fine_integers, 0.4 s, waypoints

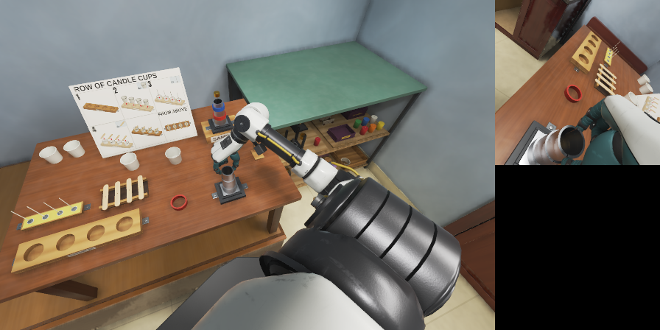R 411 -317 129, 1 -1 -100, 43 90 -1, 20, tips 15 22 125, 15 69 126, 6 45 63, -10 43 56, -22 42 51. Base. Head -45 52. Camera 45 -58 721, 44 -43 -79, -70 -71 0
41146,-31693,12855,6939,30481,-166,2014,1509,2171,12452,1515,6908,12574,624,4462,6253,-1003,4297,5567,-2199,4214,5077,0,0,0,-7801,9037

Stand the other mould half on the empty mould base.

41076,-31677,12851,6945,30486,-160,1895,1464,2062,12451,1514,6962,12573,625,4471,6256,-1035,4239,5590,-2162,4213,5075,-4,-4,-4,-7801,9037
